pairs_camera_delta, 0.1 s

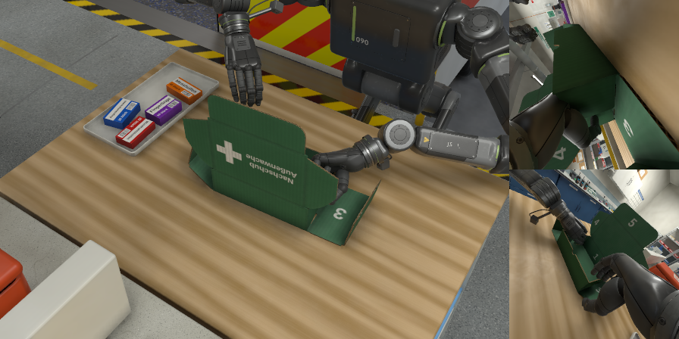R -5 -172 1342, 6 85 52, 20 50 -84, 51, tips 15 14 124, 21 79 125, 4 80 125, -12 80 122, -27 82 109. L 122 69 1217, -43 86 -26, 88 34 -34, 0, tips 17 -37 106, 20 -51 107, 7 -45 63, -10 -43 56, -22 -42 51. Base. Camera 953, 0 -71 -71

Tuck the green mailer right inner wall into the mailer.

R: position x=-22 y=-5 z=+7 rotation rx=-4.5 ry=-5.6 rz=-7.1 grip=-1 thumb thumb_x=+0 thumb_y=+0 thumb_z=+0 index index_x=+0 index_y=+0 index_z=+0 middle middle_x=+0 middle_y=+0 middle_z=+0 ring ring_x=+0 ring_y=+0 ring_z=+0 little little_x=+0 little_y=+0 little_z=+0 | L: position x=+0 y=+6 z=+4 rotation rx=-0.9 ry=-0.3 rz=+0.2 thumb thumb_x=+3 thumb_y=-18 thumb_z=-11 index index_x=+3 index_y=+15 index_z=-10 middle middle_x=+0 middle_y=+0 middle_z=+0 ring ring_x=+0 ring_y=+0 ring_z=+0 little little_x=+1 little_y=+1 little_z=+1 | base forward=+0 left=+0 turn_left=+0.0
